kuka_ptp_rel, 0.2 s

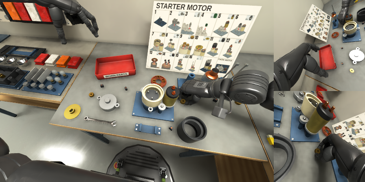R joints 92 64 -93 130 75 -48 13, 397 -141 835, 2 2 -100, 54 84 2, 8, tips 15 30 124, 16 62 125, 6 44 71, -10 40 63, -21 39 57. L joints 121 68 -84 101 116 -79 -17, 459 277 1064, 0 -1 -100, -57 82 0, 94, tips 15 8 124, 23 -101 126, 7 -102 126, -10 -41 66, -22 -39 60. Torso joints 198. Base. Camera 137 14 1269, 53 12 -84, 17 -98 -2

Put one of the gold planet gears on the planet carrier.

R: GRIP(0.0)
R: SET_middle({middle_x 0.0, middle_y 0.1, middle_z -1.2})
R: SET_ring({ring_x 0.0, ring_y 0.0, ring_z -2.2})
R: SET_little({little_x -0.5, little_y 0.0, little_z -1.7})
L: GRIP(94.2)
